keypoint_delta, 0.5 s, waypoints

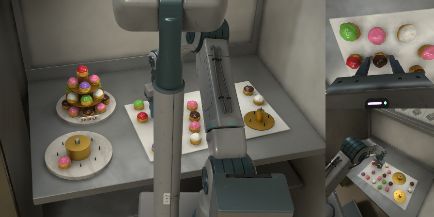R 4 1040 1340, 0 100 0, 94 0 33, 53. Camera 1068, 1 61 79, 100 -1 0

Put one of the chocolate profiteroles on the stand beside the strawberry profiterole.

R501501500507500502493500497
